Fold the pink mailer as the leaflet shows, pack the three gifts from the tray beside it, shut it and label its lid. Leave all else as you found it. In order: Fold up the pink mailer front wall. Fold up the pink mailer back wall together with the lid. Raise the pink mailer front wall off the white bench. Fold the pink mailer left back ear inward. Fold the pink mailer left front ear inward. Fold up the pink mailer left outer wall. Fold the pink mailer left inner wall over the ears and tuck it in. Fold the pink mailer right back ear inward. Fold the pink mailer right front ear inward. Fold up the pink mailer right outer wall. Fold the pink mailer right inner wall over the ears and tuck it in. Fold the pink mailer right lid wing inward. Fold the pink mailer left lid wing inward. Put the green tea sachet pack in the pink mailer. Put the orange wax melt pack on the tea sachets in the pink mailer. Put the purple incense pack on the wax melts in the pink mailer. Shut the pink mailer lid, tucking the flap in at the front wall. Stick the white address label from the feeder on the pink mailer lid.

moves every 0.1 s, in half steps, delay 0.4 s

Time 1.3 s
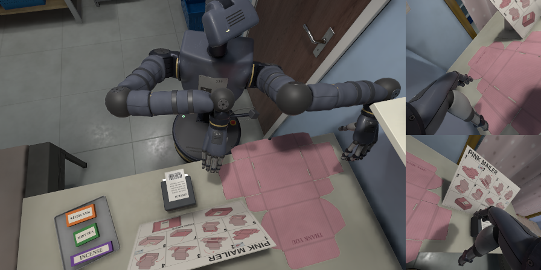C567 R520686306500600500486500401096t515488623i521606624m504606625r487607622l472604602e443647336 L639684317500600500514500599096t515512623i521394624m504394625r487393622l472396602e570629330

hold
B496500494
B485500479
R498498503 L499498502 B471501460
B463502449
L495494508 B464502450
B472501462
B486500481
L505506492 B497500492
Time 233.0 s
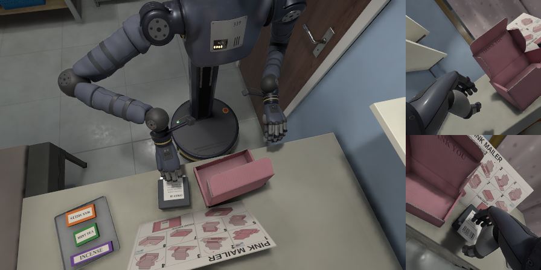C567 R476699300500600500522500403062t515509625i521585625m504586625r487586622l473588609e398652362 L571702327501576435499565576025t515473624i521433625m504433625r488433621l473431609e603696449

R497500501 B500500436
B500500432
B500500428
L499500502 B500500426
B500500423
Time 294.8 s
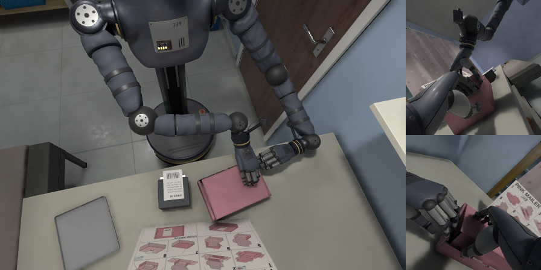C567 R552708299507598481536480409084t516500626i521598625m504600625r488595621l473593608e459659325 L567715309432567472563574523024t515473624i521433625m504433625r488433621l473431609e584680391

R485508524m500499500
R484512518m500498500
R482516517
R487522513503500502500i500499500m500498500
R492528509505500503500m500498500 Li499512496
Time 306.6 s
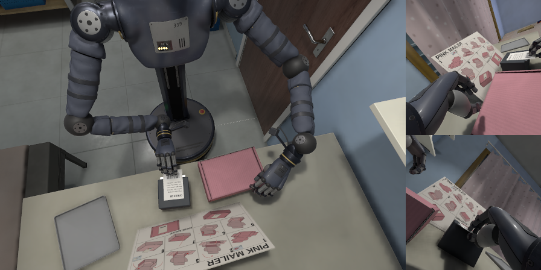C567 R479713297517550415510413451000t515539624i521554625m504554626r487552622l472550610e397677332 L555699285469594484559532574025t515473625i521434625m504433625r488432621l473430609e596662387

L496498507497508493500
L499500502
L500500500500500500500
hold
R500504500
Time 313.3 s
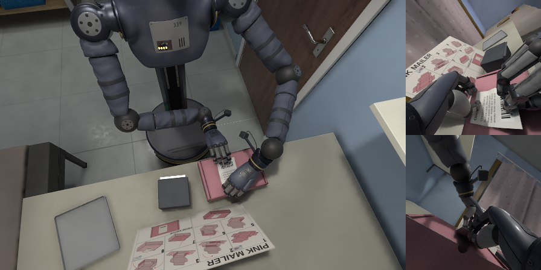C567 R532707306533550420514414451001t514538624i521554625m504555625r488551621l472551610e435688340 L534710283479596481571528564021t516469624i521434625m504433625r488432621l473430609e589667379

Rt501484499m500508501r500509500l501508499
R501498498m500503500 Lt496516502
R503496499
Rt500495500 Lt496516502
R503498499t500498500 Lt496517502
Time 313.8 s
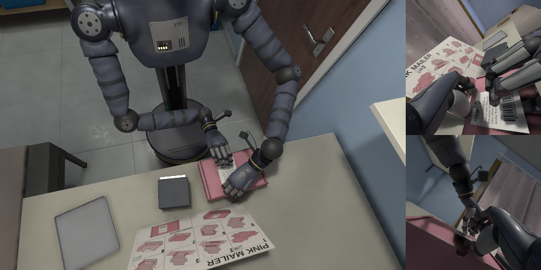C567 R532706305533550420514414451040t515516624i521572625m504571625r487571622l472572610e435688339 L533709283479596481571528564022t516471624i521434625m504433625r488432621l473430609e589667379

Rt500500501
R499500502t500503501 Lt496518502
R498500503t500508501
R498500511t500508500 Lt496518502
R496500517
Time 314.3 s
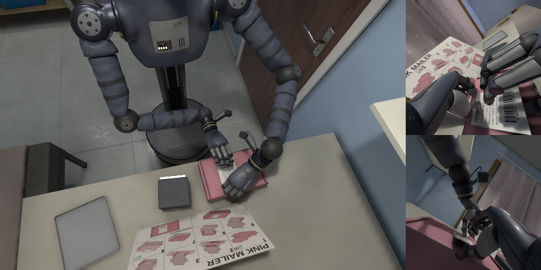C567 R533705305533550420514414451047t515511623i521573625m504573625r487574622l473576609e435687339 L533709283479596481571528564023t515471624i521434625m504433625r488432621l473430609e589667379

R495500518 Lt496518502
R496498517e497500501 Lt496519502
R499500513e498500499
R499500509e498500499
R501502503
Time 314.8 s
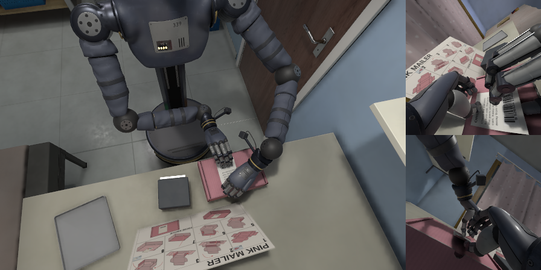C567 R531704309533550420514414451039t515520624i521573625m504573625r487574622l473576609e434689340 L533709283479596481571528564024t515472624i521434625m504433625r488432621l473430609e589667379

hold
hold
hold
hold
Lt496519501
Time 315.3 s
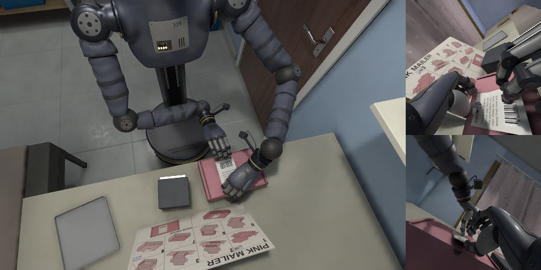C567 R530703312533550420514414451038t515520624i521573625m504573625r487574622l473576609e434688340 L533709283479596481571528564024t515472625i521434625m504433625r488432621l473430609e589667379

R504504493
hold
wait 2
R488494500
R468486501t500495500i500505500m500505500r500505500l500505500
R441482495t500487500i500514500m500514500r500513500l500514500
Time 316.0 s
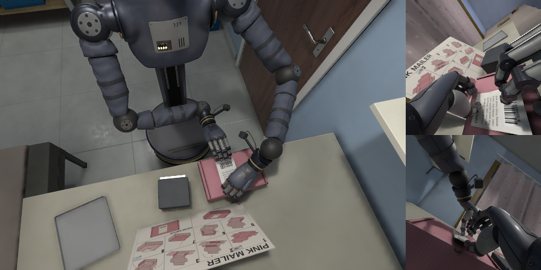C567 R531704311533550420514414451038t515520624i521573625m504573625r487574622l473576609e434688340 L533709283479596481571528564024t515472624i521434625m504433625r488432621l473430609e589667379

R422478488t500480500i500521500m500518500r500517501l500519497e423488479 L505524503t496525500i500495500m500495500r500495500l500495500
R415480481t500477500i500521501m500522501r500523500l500520494e415480476 L505516503t497528499i500493500m500494500r500494500l500494500
R413482477t500481499i500518499m500520500r500517500l499515494e412476481 L505508503t497528499
R414484475t500489498r500511499e409474486 L502494504t499522499
R414484475r500506499e409470489 L500480507503502499500
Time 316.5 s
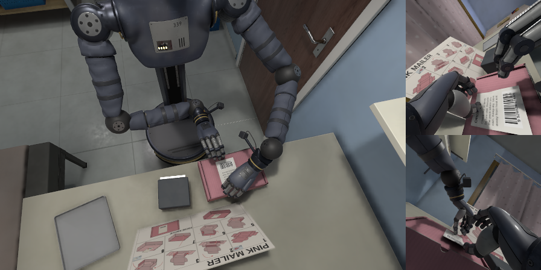C567 R519700311533550420514414451064t515507624i521587625m504586626r487587622l473590609e423687337 L533709283479596481571528564027t514473624i521432625m504432625r487431621l473429609e589667379

R413484477e411464495 L497472519506500494500t501504500
R414484478t500499500i500501500e415460500 L496474533510496488500t502486501
R432488484e431466503 L494488551516494482500t503481501
R454492490e453476503 L495498559520492480500t502485500
R478496493 L498510556520492480500t501492500
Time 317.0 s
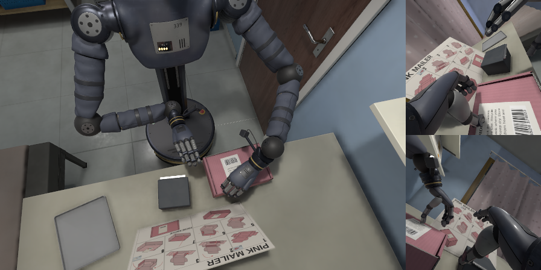C567 R495695305533551421514414451096t515488623i521605624m504606626r487606621l472603603e398680334 L533705285482597484572525565058t512500623i521427625m504427625r487426621l473425609e591664379

L499518547518492483500
R500500500 L499526528512496489500
L499530509
L499530502
L500524500
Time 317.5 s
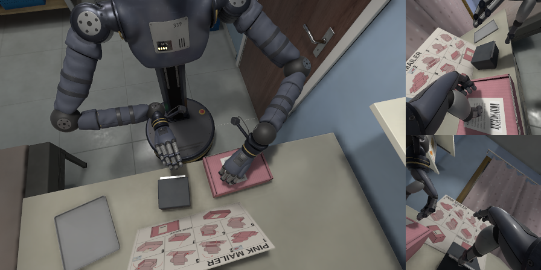C567 R484693302533551420514414451096t515488623i521604625m504606626r487607621l472603603e387674334 L533705299499600499570501572039t515480624i521427625m504427625r487426621l473425609e595659381

L500518500
L500516500m500499501
hold
hold
Li500498501m500498501
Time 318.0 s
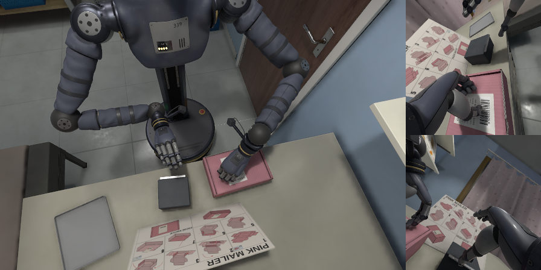C567 R484693302533550420514414451096t515488623i521604625m504606626r487607621l472603603e387674334 L532711300501600501569499572037t515480624i521428625m504428624r487426621l473425609e594661382

Lm500497501
Lt500499500
Li500497501m500497502
Lm500496502
Li500496501
Lt500499500
hold
Li500495501m499495502
R498500496
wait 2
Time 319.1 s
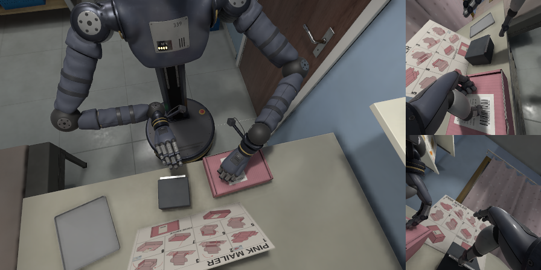C567 R484693302533550420514414451096t515488623i521604625m504606626r487607621l472603603e387674334 L532711300500600500569500572037t515479624i521428625m504428625r487426621l473425609e594661382

R501502498 Li500495501
Lm500495502
L502512501i500494501
L502504501
L502494501m500495501
L503478502i500497500
L511474512499498502500i500502499m500499500e517482514
L526484526494498506500i500504499m500503499
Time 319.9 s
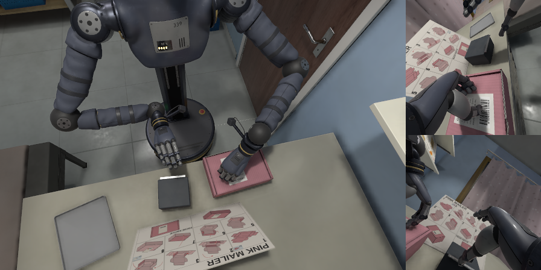C567 R484693302533550420514414451096t515488623i521604625m504606626r487607621l472603603e387674334 L533711300501600501569499572040t515479624i521423626m504426626r487426621l473425609e594661382

L531502529494498506500t500501500m500504499
L521518519i500502500
L507526507499500502500
L502526501
L500522500
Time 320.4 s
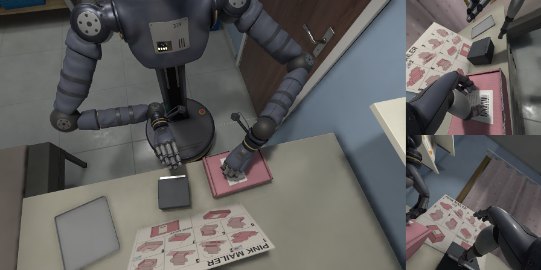C567 R484693302533550420514414451096t515488623i521604625m504606626r487607621l472603603e387674334 L537707304498600498568502573039t515479624i521426625m504425626r487426621l473425609e599658388

L499520502
L501522503t500499500
Lt500498500
hold
Lt501499501m500501500
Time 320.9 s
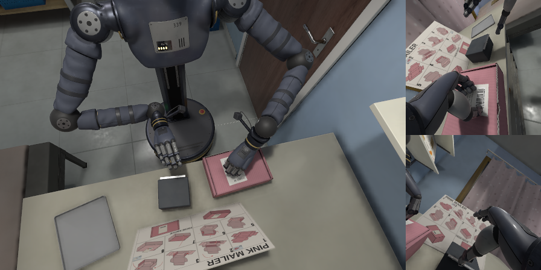C567 R484692302533550420514414451096t515488623i521604625m504606626r487607621l472603603e387674334 L538711305498600497568503573040t515481624i521426626m504426626r487426621l473425609e599659390

Lt501498501
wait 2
L500522500
hold
L502518501
L502510501t501498500
L500496500
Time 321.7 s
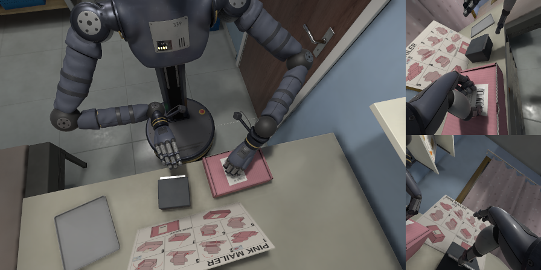C567 R484692302533550420514414451096t515488623i521604625m504606626r487607621l472603603e387674334 L538711305499600498568503573039t515480625i521426626m504427625r487426621l473425609e599659389

L500480500
L503462499t501508500i500492500m500492500r500492500l499492500
L507456504t500517500i500484500m500484500r500486501l500485499
L529464514498500503500t499524500i500479500m500478500r500483501l500481497
L562476526495502504500t500522499i500479499m500476499r500477500l500482494
L585486534494504506500t500517498m500483500
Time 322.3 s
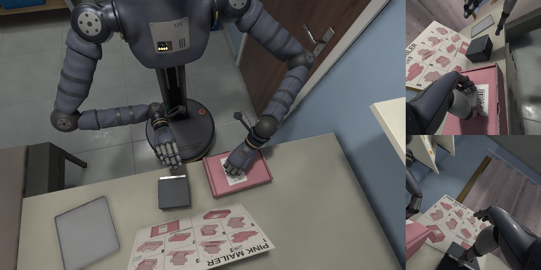C567 R484693302533551420514414451096t515488623i521604625m504606626r487607621l472603603e387674334 L538708305498600498568503573038t515479625i521426626m504427625r487426621l473424609e600658390

L592492538495504508500r500489499l499493496
L592494538496504507500i500496499r500495499
L590492537494504506500
L590492534494504506500
L592494535494504506500
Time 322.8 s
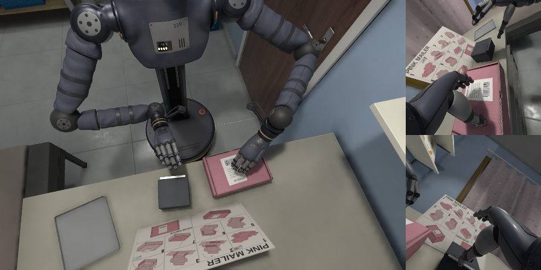C567 R484693302533551420514414451096t515488623i521604625m504606626r487607621l472603603e387674334 L552701311494600494570508571096t515510624i521398625m504395626r487397622l473401605e607651403

L590494537494506506500
L590492537496506507500e507470540
L578494531497504505500
L559496523496502502500
L535498516499502502500
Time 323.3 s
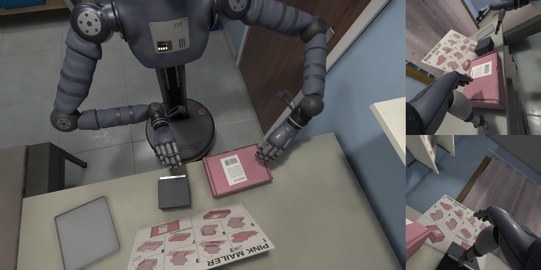C567 R484693302533550420514414451096t515488623i521604625m504606626r487607621l472603603e387674334 L579699322488599488572517568096t515512623i521395624m504394626r487393621l472399604e611643419

hold
L503500499500500500500
hold
hold
hold
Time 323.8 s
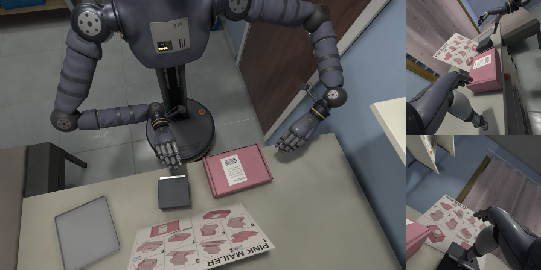C567 R484693302533550420514414451096t515488623i521604625m504606626r487607621l472603603e387674334 L593698328484598486573521565096t515512623i521395624m504394626r487393621l472399604e612639424

hold
hold
hold
hold
hold
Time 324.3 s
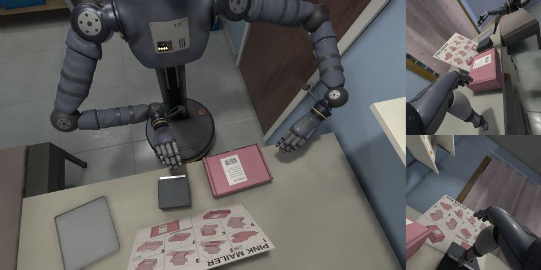C567 R484693302533550420514414451096t515488623i521604625m504606626r487607621l472603603e387674334 L593698327484598486573521565096t515512623i521395624m504394626r487393621l472399604e612639424

hold
hold
hold
hold
hold
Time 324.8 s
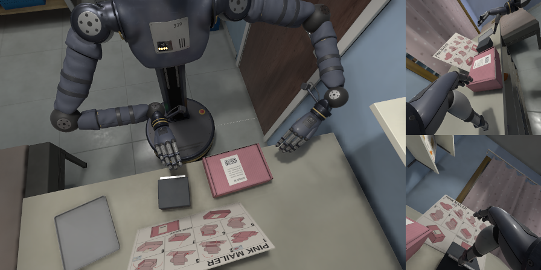C567 R484693302533551420514414451096t515488623i521604625m504606626r487607621l472603603e387674334 L593698327484598486573521565096t515512623i521395624m504394626r487393621l472399604e612639424

done
